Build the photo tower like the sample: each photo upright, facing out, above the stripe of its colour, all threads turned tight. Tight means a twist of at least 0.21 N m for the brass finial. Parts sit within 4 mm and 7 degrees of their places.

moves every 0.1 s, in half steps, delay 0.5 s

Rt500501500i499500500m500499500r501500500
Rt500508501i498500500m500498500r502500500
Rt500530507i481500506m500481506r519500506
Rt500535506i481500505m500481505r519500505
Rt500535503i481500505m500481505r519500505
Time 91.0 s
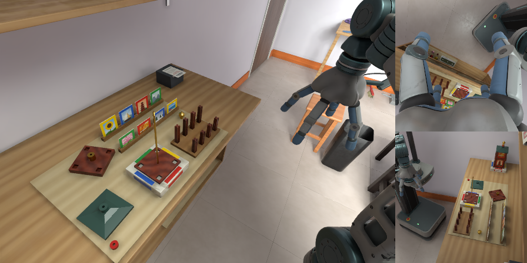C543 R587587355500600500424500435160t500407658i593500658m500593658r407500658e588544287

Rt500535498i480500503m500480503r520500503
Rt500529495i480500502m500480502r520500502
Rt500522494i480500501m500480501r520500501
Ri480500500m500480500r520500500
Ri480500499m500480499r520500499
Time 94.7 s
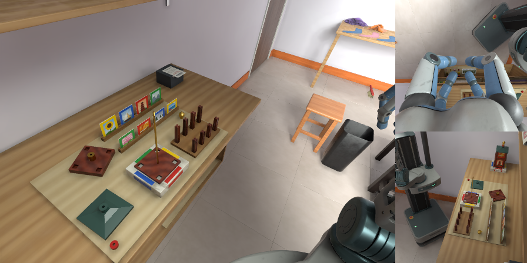C543 R646583354500600500401500490034t500473657i526500657m500526657r474500657e608541298

B519498439
B517499445
B515499452
B513499459
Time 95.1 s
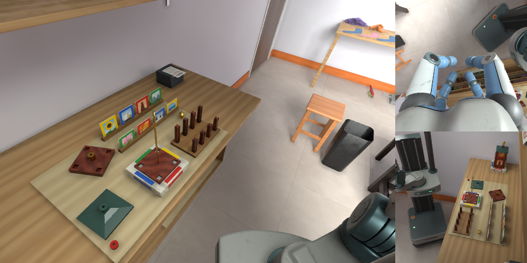C543 R669583344500600500401500516034t500473657i526500657m500526657r474500657e617541299

B511499465
B508499474
R498500501 B505499483
R499500503 B502499492
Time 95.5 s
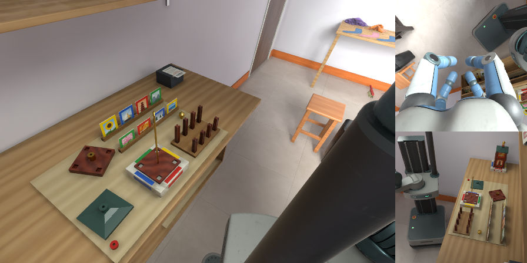C543 R681583335500600500405500530034t500473657i526500657m500526657r474500657e623541298

B501499500
B502499508
B504499517
B506500526
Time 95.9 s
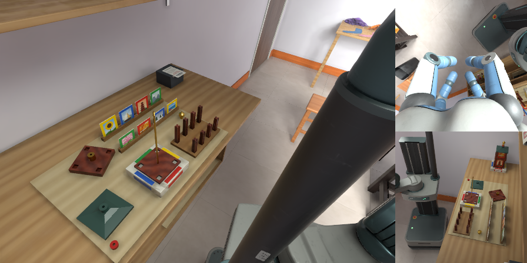C543 R687583330500600500408500538034t500473657i526500657m500526657r474500657e626541297

R499500503 B508500534
B510500540
B511500547
R498500501 B513500555
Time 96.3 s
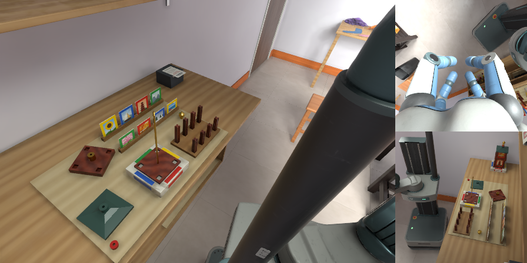C543 R686583334500600500407500536034t500473657i526500657m500526657r474500657e627541299

B515500561
B516500567
B517501573
B518501578
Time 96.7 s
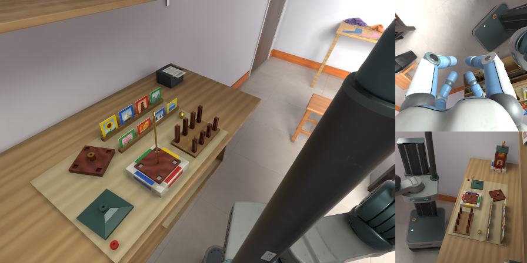C543 R679583352500600500403500524034t500473657i526500657m500526657r474500657e625541309

B520501581
R499500503 B520501584
B521502587
B521502588
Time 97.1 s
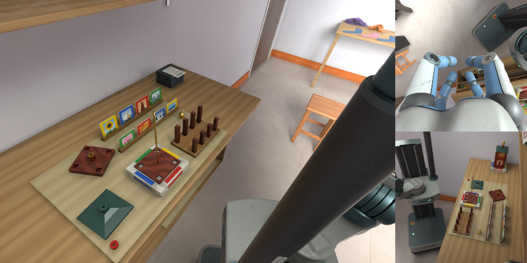C543 R667583374500600500400500507034t500473657i526500657m500526657r474500657e620541324

B521502588
B521502587
B521502585
B520502583
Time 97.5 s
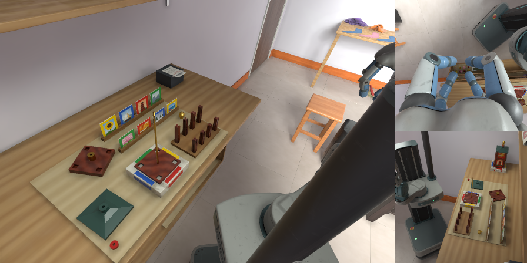C543 R640583405500600500402500480034t500473657i526500657m500526657r474500657e610541342

B519502580
B519502576
B518502571
B516502566
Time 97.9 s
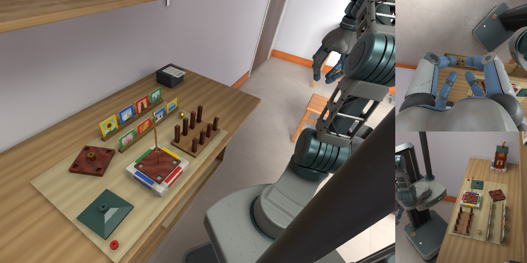C543 R613583424500600500409500459034t500473657i526500657m500526657r474500657e595541358

R501498497 B515502560
B514501553
B512501546
R502500499 B510501540
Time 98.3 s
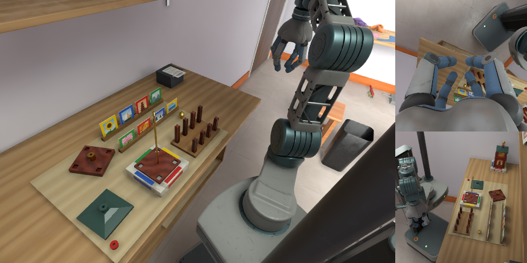C543 R581583437500600500421500439034t500473657i526500657m500526657r474500657e579541368

B508501533
B507501525
R503500501 B505501517
R503500501 B502501509
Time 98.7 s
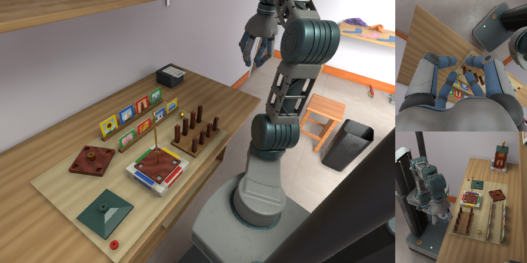C543 R556583441500600500432500426034t500473657i526500657m500526657r474500657e566541373

hold
hold
hold
hold
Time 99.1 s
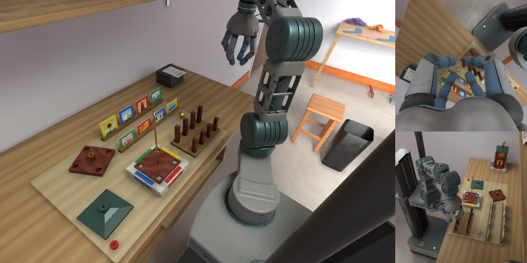C543 R543583442500600500439500421034t500473657i526500657m500526657r474500657e559541375

hold
R493506494 B500500500
R483512485
R468524474
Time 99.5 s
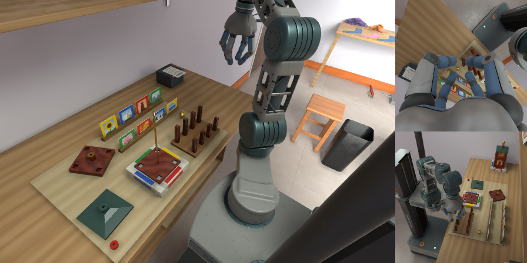C543 R543583442500600500439500421034t500473657i526500657m500526657r474500657e559541375

R456536464
R441550454
R432558447
R428562443
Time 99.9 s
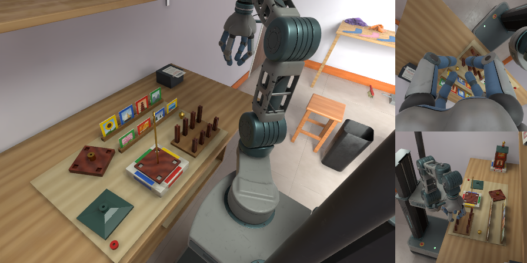C543 R542585441500600500439500421034t500473657i526500657m500526657r474500657e558541374

R430564442
R430564442
R432564441
R432564443
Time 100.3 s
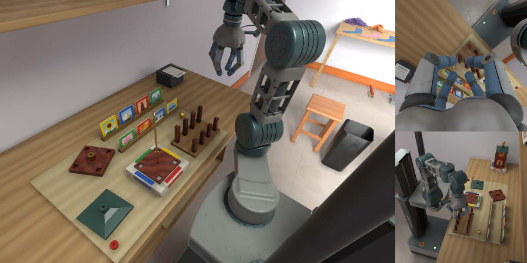C543 R530595432500600500439500421034t500473657i526500657m500526657r474500657e558541366

R432564443
R433564445500496500500
R436560448500492500500
R446552457499492503500
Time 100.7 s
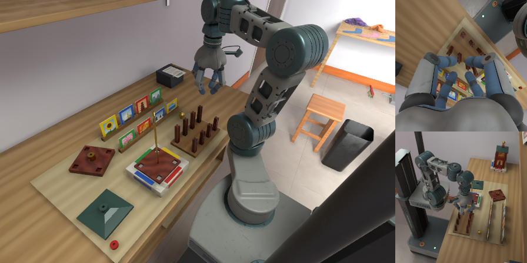C543 R513610418501600500439501421034t500473657i526500657m500526657r474500657e557542361

R456544464499494503500
R465534471
R474528478500498500500
R487528488
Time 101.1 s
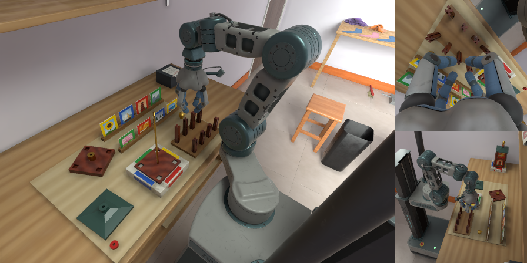C543 R499623407501600500442501419034t500473657i526500657m500526657r474500657e553542361

R497530497
R498530501
R500526500
R500514500
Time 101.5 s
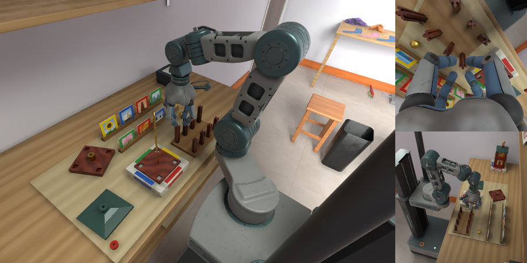C543 R493630401501600500443500417034t500473657i526500657m500526657r474500657e549542362

hold
hold
Rt500505500i495500500m500495500r505500500
hold
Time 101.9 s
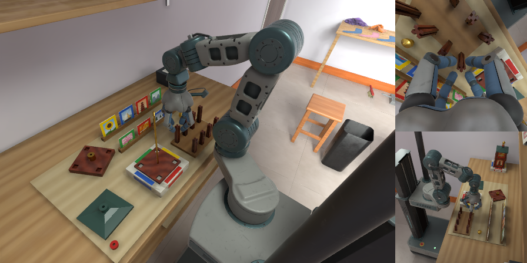C543 R492636401500600500444500417034t500473657i526500657m500526657r474500657e546541364

Rt500505500i495500500m500495500r505500500
Rt500505500i495500500m500495500r505500500
Rt500505500i495500500m500495500r505500500
Rt500505500i495500500m500495500r505500500
Rt500505500i495500500m500495500r505500500
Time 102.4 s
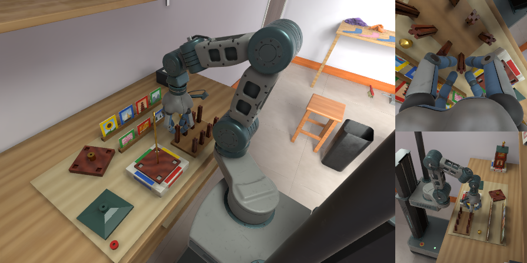C543 R492637401500600500444500417027t500477657i523500657m500523657r477500657e546541364

Rt500505500i495500500m500495500r505500500
Rt500500499i499500500m500499500r505500500
Rt500507496i489500494m500489494r510500494
Rt500514492i479500487m500478487r521500487
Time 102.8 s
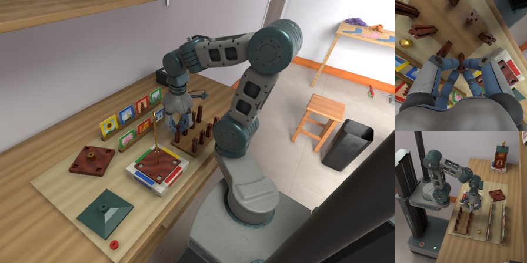C543 R492637401500600500444500417015t500483657i517500658m500517658r483500657e546541364

Rt500520488i470500480m500471480r528500480
R500498500t500518489i472500481m500472481
R500486500r527500482
R500474500m500473482
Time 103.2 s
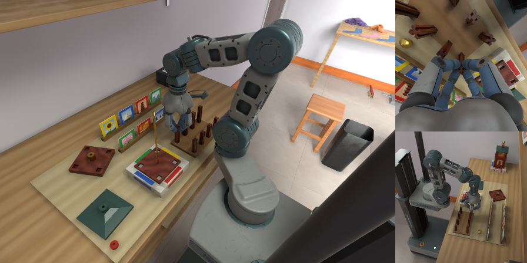C543 R492636401500600500444500417013t500484657i516500658m500516658r485500658e546541364

R496470495500506500500t500517490
R487470490500514500500
R470466479500528500500
R456458470500542500500
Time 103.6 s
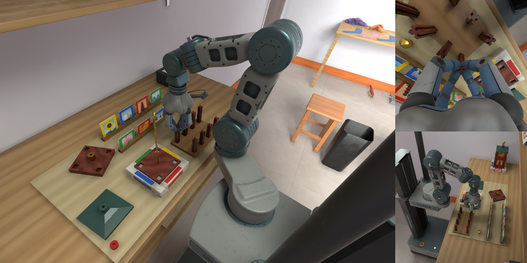C543 R492635401500600500444500417009t500486656i514500657m500514657r486500657e547541364

R440452462500556500500
R429452457500568500500
R422456456498574501500
R421462454498578501500
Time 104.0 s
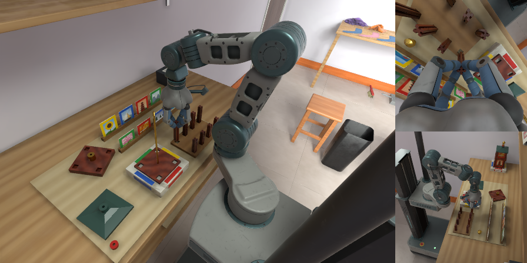C543 R489629399500600500435500424009t500486656i514500657m500514657r486500657e547542362

R425470452500580500500
R430478448500578500500
R441490444500574500500
R457504440500568500500
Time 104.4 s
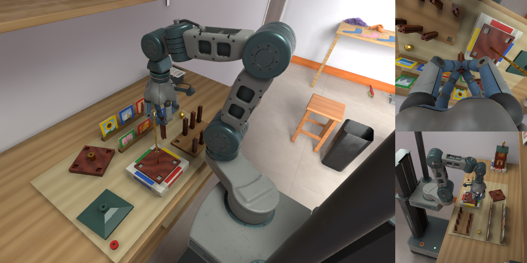C543 R475619390500600500408500461009t500486656i514500657m500514657r486500657e539542359

R482518438500560500500
R504526438499552503500
R518528448499538503500
R525528460500524500500
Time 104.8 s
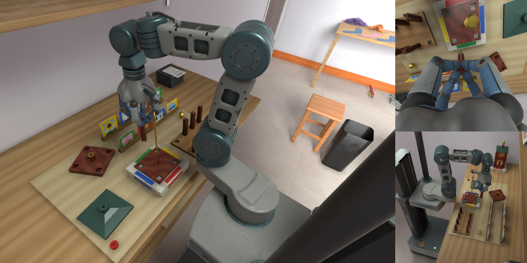C543 R461614379501600500401500516009t500486656i514500657m500514657r486500657e528541355

R520524475500512500500
R514518486
R508514493
R503512497
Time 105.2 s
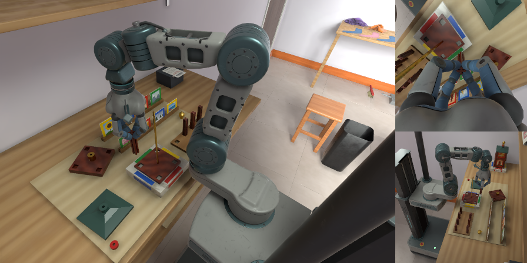C543 R460620366500600500415500553009t500486656i514500657m500514657r486500657e529542349

R500508500
hold
hold
hold
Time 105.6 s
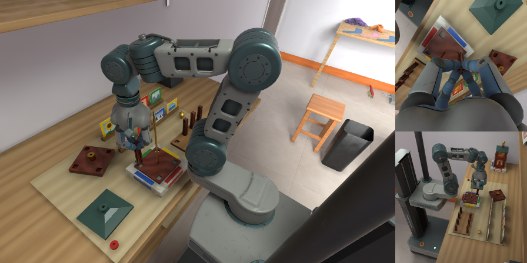C543 R463623363500600500417500556009t500486656i514500657m500514657r486500657e532543348

hold
R500502500500502500500
R501504502
R501508502
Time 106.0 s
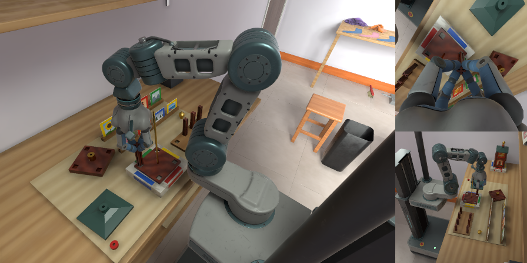C543 R463624363500600500417500556009t500486656i514500657m500514657r486500657e532542348

R501510502
R500510500
R500510500
R500510500
R500508500
R500506500
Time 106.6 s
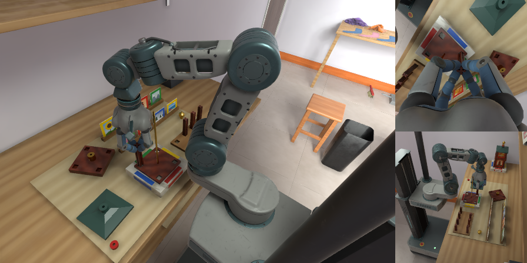C543 R463626363500600500417500556009t500486656i514500657m500514657r486500657e531542348

hold
hold
Rt500512494i479500487m501478487r521500487
Rt500504498i492500496m500492496r508500496
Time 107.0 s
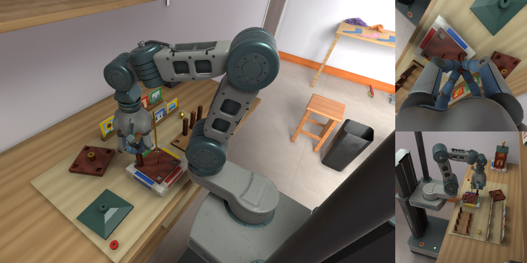C543 R463628363500600500417500556009t500486656i514500657m500514657r486500657e531542348

Rt500499500i501500500m500501500r499500500
Rt500497500i503500500m500503500r497500500
Rt500495500i505500500m500505500r495500500
Rt500491500i508500500m500509500r491500500
hold
Rm500505500r495500500
R500496500t500499501
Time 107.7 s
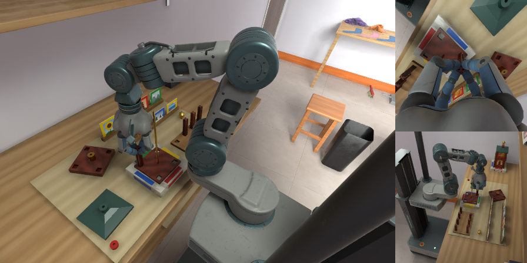C543 R463628363500600500417500556014t500484657i517500657m500517657r484500657e531542348

R500484500
R500470500
R495464504
R489464511
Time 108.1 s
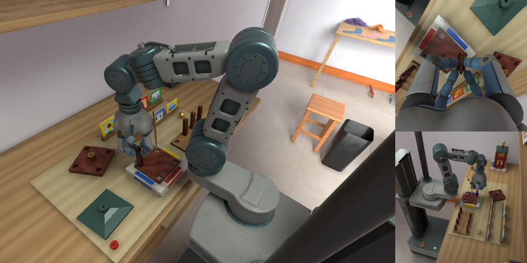C543 R463628363500600500417500556029t500476657i523500657m500524657r476500657e531542348

R481466527
R475464544
R480468559500492500500
R493474569500480500500
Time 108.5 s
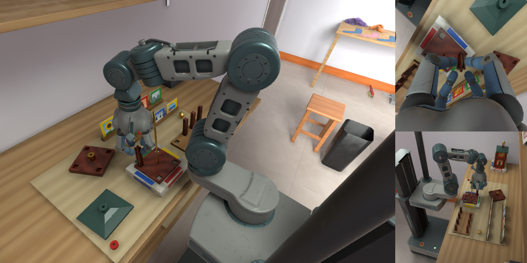C543 R463624363500600500417500556030t500476658i524500657m500525657r476500657e532542348

R517482575500464500500
R536492574500448500500
R551502570500436500500
R561510566500430500500
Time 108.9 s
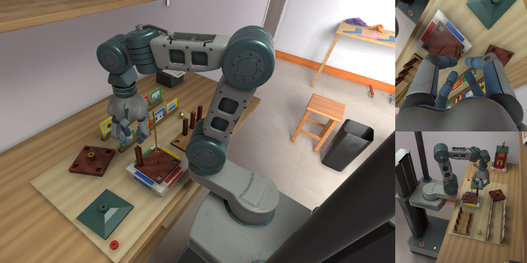C543 R459616370500600500417500556030t500476658i524500657m500525657r476500657e527541350

R568518563502426499500
R572524557502424499500
R574528552500424500500
R576532550500424500500
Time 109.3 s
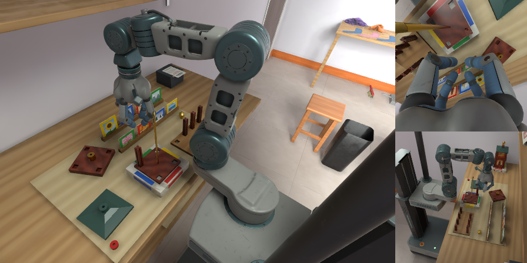C543 R463613385500600499404500529030t500476658i524500657m500525657r476500657e530541356

R573536549500428500500
R569536544500434500500
R560534537502446499500
R548532528502456499500
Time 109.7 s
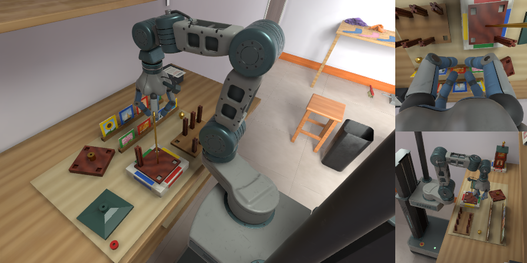C543 R480618399500600500405500469030t500476658i524500657m500525657r476500657e539541361

R534528521500468500500
R524524516500478500500
R514526509502488499500
R505528502502494499500
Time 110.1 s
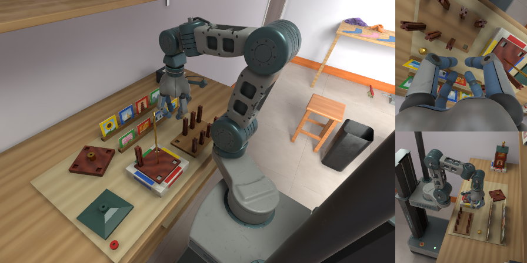C543 R494626409500600500429500429030t500476658i524500657m500525657r476500657e547541363

R499528498
R499524498
R500514500
hold
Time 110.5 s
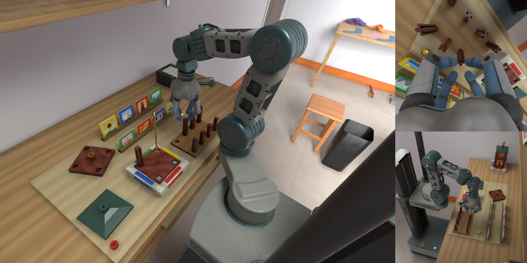C543 R500631412500600499443500418030t500476658i524500657m500525657r476500657e548541365

hold
hold
Rt500505500i496500500m500496500r504500500
hold
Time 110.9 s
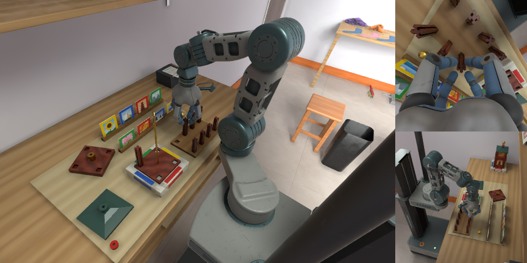C543 R500636412501600500444500417030t500476658i524500657m500525657r476500657e547541367

Rt500505500i496500500m500496500r504500500
Rt500506500i495500500m500496500r504500500
Rt500505500i495500500m500496500r504500500
Rt500506500i495500500m500496500r504500500
Rt500506500i495500500m500496500r504500500
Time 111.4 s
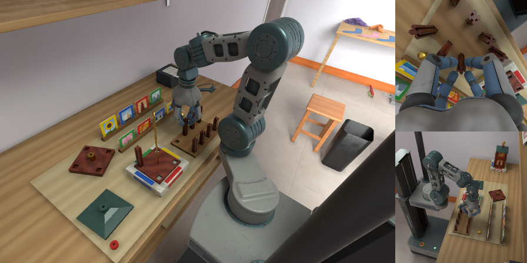C543 R500637412500600500444500417023t500480658i522500657m500522657r479500657e547541367

Rt500501499i495500500m500500501r504500500
Rt500500499i501500500r505500500
Rt500509495i489500494m500488494r510500495
Rt500516492i479500487m500477487r520500488
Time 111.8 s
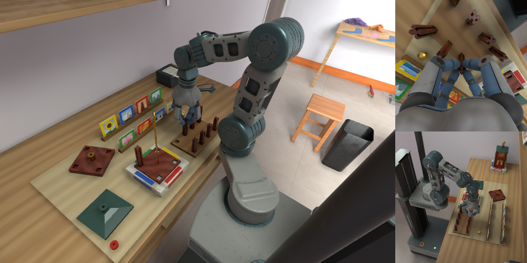C543 R500637412500600500444500417014t500485658i517500657m500518657r482500657e547541367

Rt500519490i473500483m500473483r524500484
Rt500514493i479500488m500478488r519500489e507500508
Rr518500489e515500516
Re518498519
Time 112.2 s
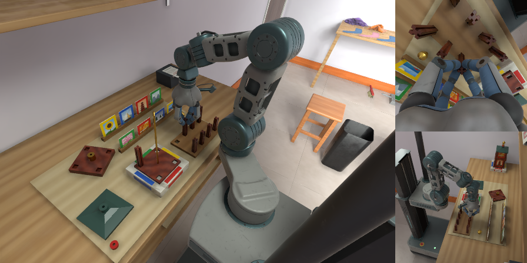C543 R500637412500600500444500417013t500486657i516500658m500518658r485500658e547541367

Re516498519
Re516500518
Re516500518
R500496500
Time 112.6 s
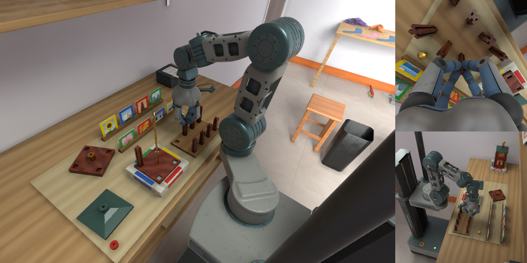C543 R500637412501600500444501417010t500488657i515500657m500517657r486500657e548541368

R500484500
R499474498
R499476492
R497482482
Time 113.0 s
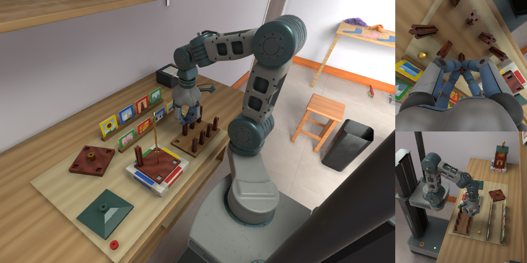C543 R500637412501600500444501417010t500488657i515500657m500517657r486500657e552541372

R493482462
R491478439
R490472416e540504482
R491468402t500514492i478500487m501477486r520500487
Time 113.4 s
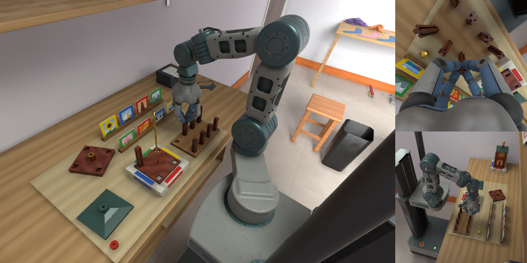C543 R500633411500600500444500417010t500488657i515500657m500517657r486500657e554541371

R495464395498500501500t500516491i475500485m501474484r523500485
R497464389t500518490i473500483m501472482r526500483
R499464389t500519489i472500481m501471481r527500482
R500466390m501471481
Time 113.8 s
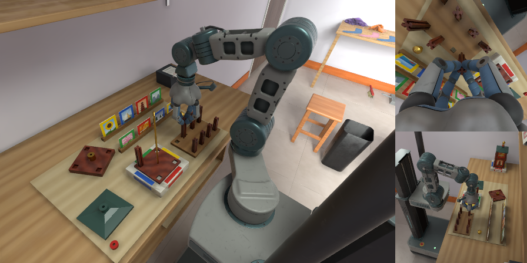C543 R498627397500600501444501417010t500488657i515500657m500517657r486500657e559541367

R497470394m501471481
R493476400
R485484413
R475494430
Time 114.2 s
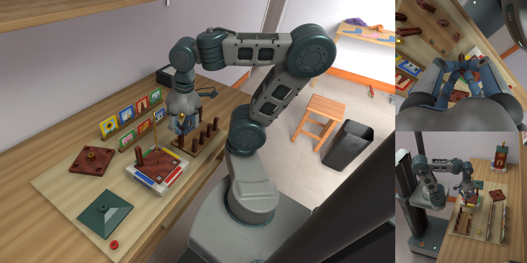C543 R497619374499600501444500417009t500488657i515500657m500517657r486500657e569545368

R458510454
R445522476
R444528494
R450528505
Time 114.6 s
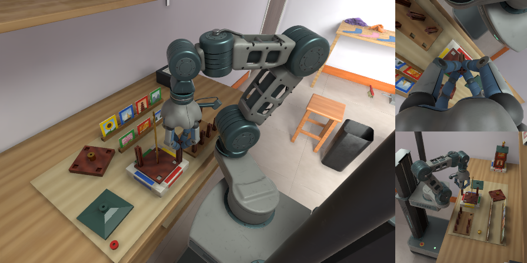C543 R496615356499600501444500417009t500488657i515500657m500517657r486500657e565547377

R464522508
R478518504
R490514502
R498514501i472501482m501471481r527501482
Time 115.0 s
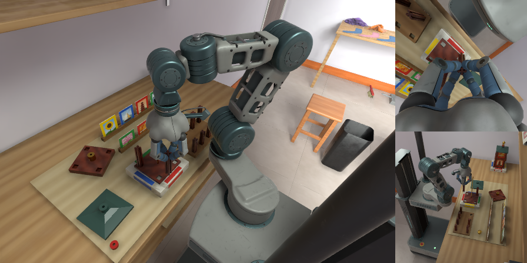C543 R486619350501600500444501417009t500488657i515500657m500516657r486500657e553544373

Ri472501482m501471481r527501482
R500504500t500518490i472501482m501470481r527501482
Ri472501482m501470481r527501482
Ri472501482m501470481r527501482
